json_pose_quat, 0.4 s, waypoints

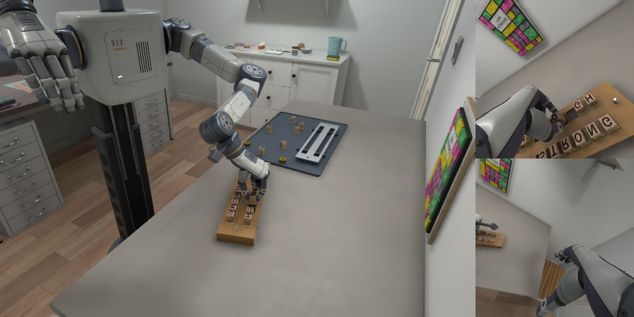R 469 -328 1261, 0 0 -100, 100 0 0, 96, tips 15 -12 123, 21 106 124, 4 106 125, -13 107 122, -28 104 102. L 617 38 917, 0 0 -100, -84 -54 0, 5, tips 16 -32 124, 16 -60 125, 7 -45 62, -10 -43 56, -22 -41 51. Base. Camera 1046 -487 1434, -59 63 -50, 73 69 1
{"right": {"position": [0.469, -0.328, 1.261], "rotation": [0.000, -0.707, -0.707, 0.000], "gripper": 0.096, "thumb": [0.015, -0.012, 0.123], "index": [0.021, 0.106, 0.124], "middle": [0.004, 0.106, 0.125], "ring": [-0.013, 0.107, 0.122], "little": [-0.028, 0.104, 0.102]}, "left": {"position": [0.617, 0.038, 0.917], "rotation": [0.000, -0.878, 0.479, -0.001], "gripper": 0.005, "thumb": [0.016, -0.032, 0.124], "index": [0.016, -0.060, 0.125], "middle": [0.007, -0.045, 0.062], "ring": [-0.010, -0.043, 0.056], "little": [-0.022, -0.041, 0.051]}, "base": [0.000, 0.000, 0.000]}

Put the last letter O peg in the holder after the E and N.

{"left": {"position": [0.618, 0.038, 0.912], "rotation": [0.000, -0.864, 0.503, -0.002], "gripper": 0.000, "thumb": [0.018, -0.048, 0.119], "index": [0.018, -0.043, 0.119], "middle": [0.006, -0.045, 0.062], "ring": [-0.011, -0.042, 0.056], "little": [-0.021, -0.041, 0.051]}}
